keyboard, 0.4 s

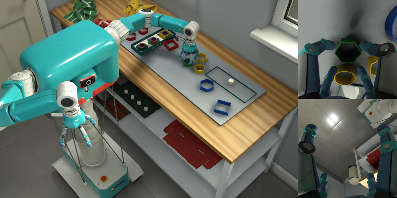R -285 1072 788, 0 100 0, 74 0 67, 126, tips 0 -73 123, 72 0 123, 0 72 123, -72 0 123. L 214 1396 1569, -1 100 1, -16 -1 99, 62, tips 0 38 123, 37 0 123, 0 -38 123, -38 0 123. Base. Camera 1459, -1 75 67, 100 2 0

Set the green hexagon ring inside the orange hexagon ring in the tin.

L> d2 f10
